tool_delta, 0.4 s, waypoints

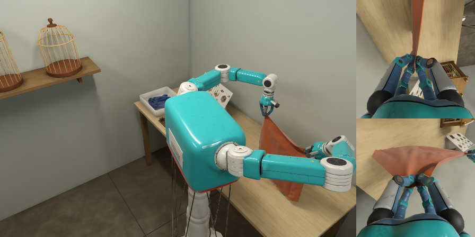R 618 933 969, -22 76 61, 47 -46 75, 0, tips 0 -6 123, 6 0 125, 0 6 125, -8 0 125. L 493 932 1309, 2 100 -3, -42 -2 -91, 0, tips 0 6 124, 8 0 124, 0 -7 124, -5 0 127. Base. Camera 1353, -1 59 81, 100 2 0

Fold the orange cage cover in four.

R492511496500500501500t500521484i467500471m500466471r535500471 L510490498500500500500t500474482i467500472m500533472r539500468 B500500499
